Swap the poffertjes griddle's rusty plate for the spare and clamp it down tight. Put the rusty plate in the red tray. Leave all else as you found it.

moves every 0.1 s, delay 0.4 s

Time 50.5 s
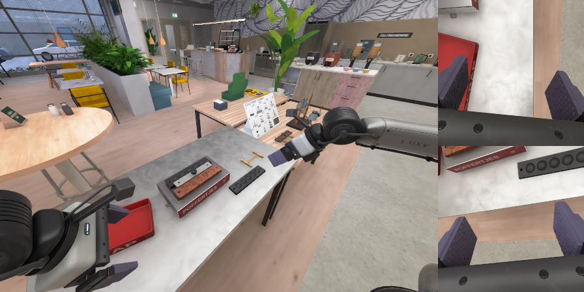C536 R548584346447580530571521568094e641549288 L452586284529590533551515415094e392581211 E457537

hold
B500496500
B500486500
B500473500
B500460499
B500450499
B500442499
B500438499
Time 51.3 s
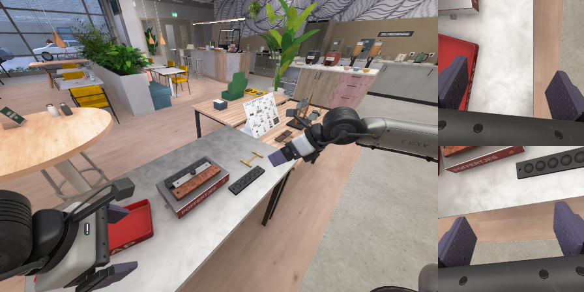C537 R551581347447580530571521567094e643546288 L455583285529590533551515415094e394578211 E457537

B501438499
B501440500
B500446500
B500455499
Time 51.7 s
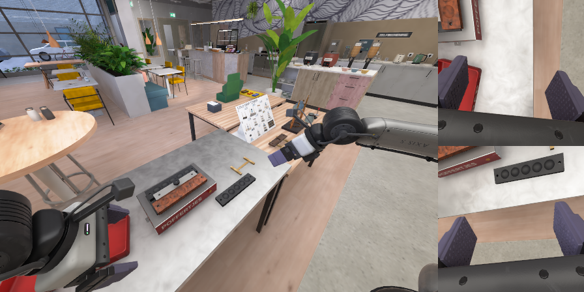C537 R553580349447580530570521568094e646545291 L457582286529590533551515415094e398577214 E457537

B500465499
B500478500
B500491500
hold
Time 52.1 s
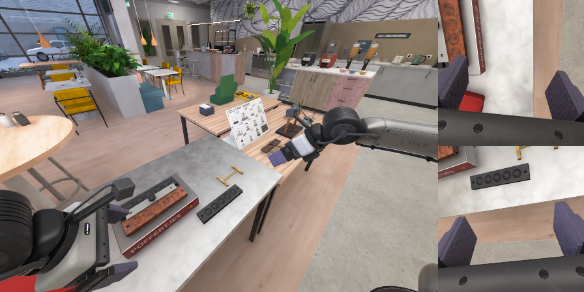C537 R550580345448580530571521567094e643545287 L454582283529590533551515415094e393577211 E457537

hold
hold
hold
hold
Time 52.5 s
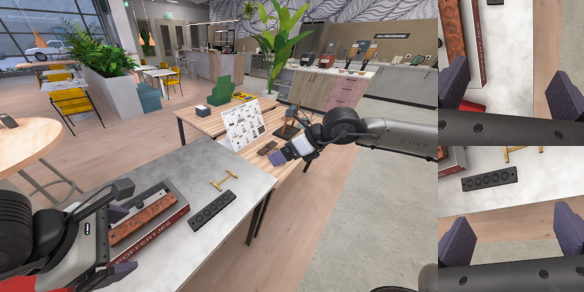C536 R548578345448580530571521567094e641543287 L452580284529590533550515415094e392575212 E457537

hold
hold
E508502
E532509
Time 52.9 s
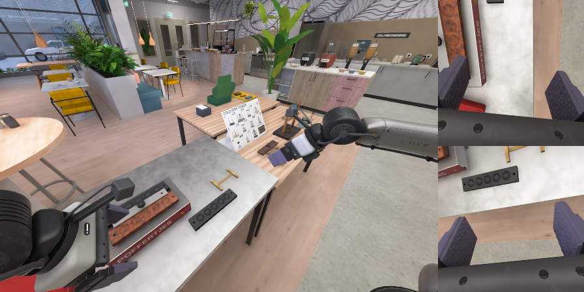C536 R549578346448580530571521567094e642543287 L452580284529590533550515415094e392575212 E457537

E565518
E597528
E617533
E621534
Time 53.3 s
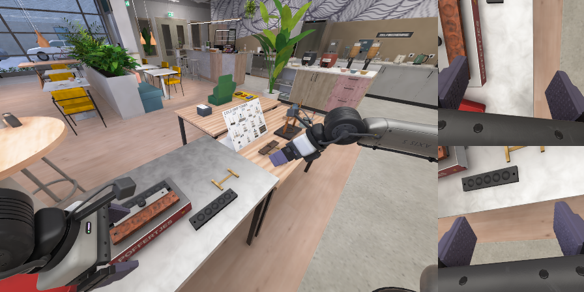C536 R550578345448580530571521567094e642543287 L453580284529590533550515415094e392575213 E459537

E607530
E576522
hold
hold
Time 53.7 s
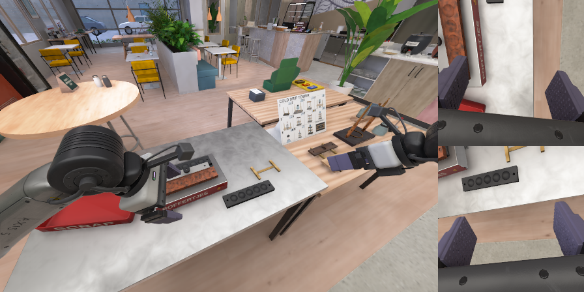C542 R582576318461580546589521539094e649541232 L470578293539590521519515403094e389573246 E485544

hold
hold
hold
hold
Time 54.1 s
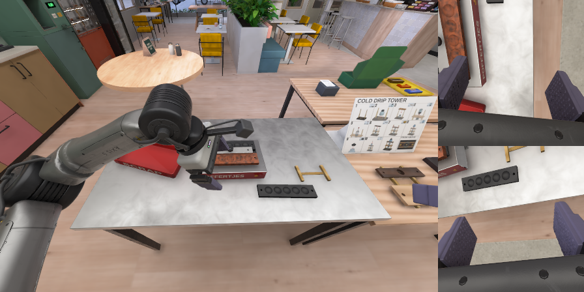C549 R612576281481580557598521503094e642541175 L499578299544590505481515403094e407573286 E500549

hold
L496502503500499500463
L490505506499499500500
L481509511498498500500
L474512516498497500500
L467516521497496500500
L462518524497495500500
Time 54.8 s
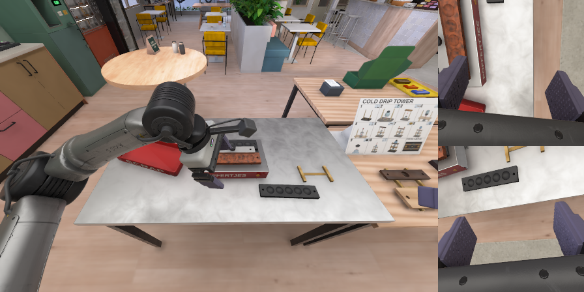C549 R613576278482580558598521501094e641541172 L499579300544590504480514403093e406574287 E500549

L460520525497495500500
L460519524497495500500
L461519524496495500500
L461519525496495500500
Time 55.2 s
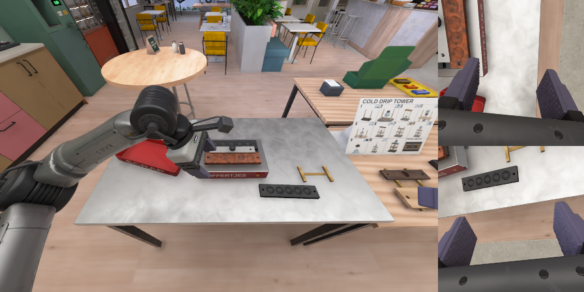C549 R613576278482580558598521501094e641541172 L487584308544590503484511402061e396579282 E500549

L461519525497495500500
L461519524497495500500
L465517522497496499500
L471514519498497499500
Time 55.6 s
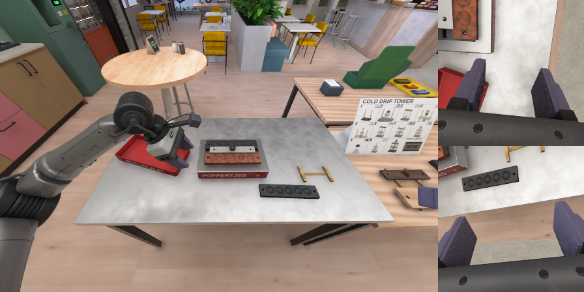C549 R613576278482580558598521501094e641541172 L470592318544590501492506400057e386584276 E500549

L479510513499497500500
L487506508
L494503504
hold
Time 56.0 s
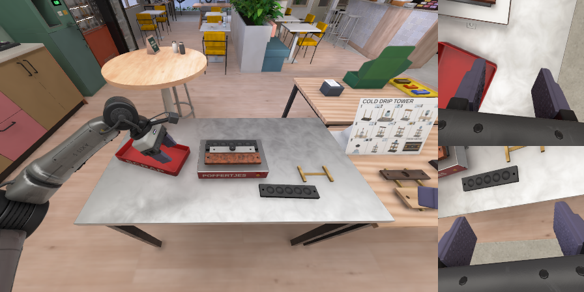C549 R613576278482580558598521501094e641541172 L454600328545589500498501400057e381587271 E500549

hold
hold
hold
R501501501500501501500
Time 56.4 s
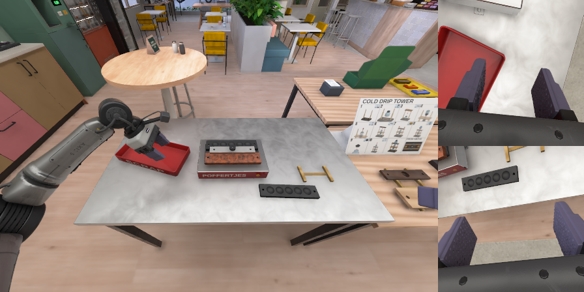C549 R613576278482580558598521501094e641541172 L449602332545589500500500400057e381587271 E500549

R502502503500502502500
R502503506499502504500e505508506
R503505508499503506500e507514511
R504506510498505507500e509517510
R504509513498506508500e509517514
R504510516497506509500e510520518
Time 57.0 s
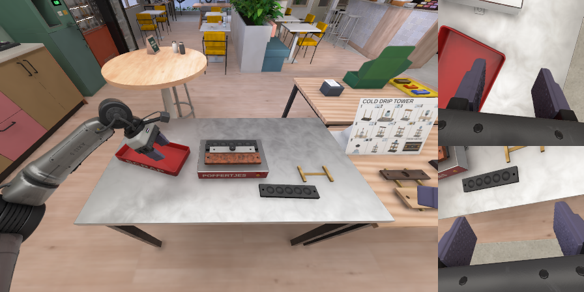C549 R614577279482579558597523499094e642542174 L449602332545589500500500400057e381587271 E500549

R504513518496507511500e510523521
R502515521495508512500e510525524
R500517523494508512500e509526528
R498519526493508513500e508527530
